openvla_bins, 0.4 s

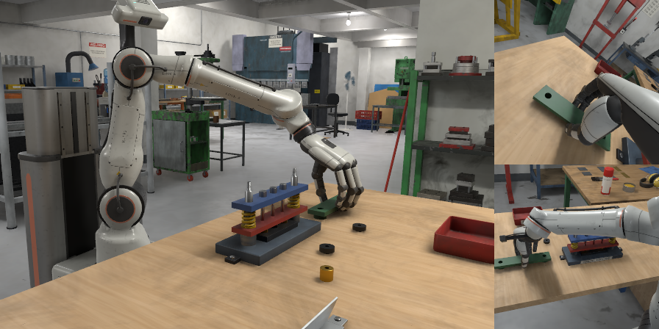R 245 100 1193, 4 97 23, 87 8 -49, 42, tips 22 34 177, 29 98 179, 6 97 178, -18 94 173, -39 93 155. Base. Camera 1202, 1 -98 -19

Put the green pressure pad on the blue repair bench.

128 128 128 128 128 128 92 128 113 131 128 137 130 128 135 129 128 133 129 128 132 128 128 128 128
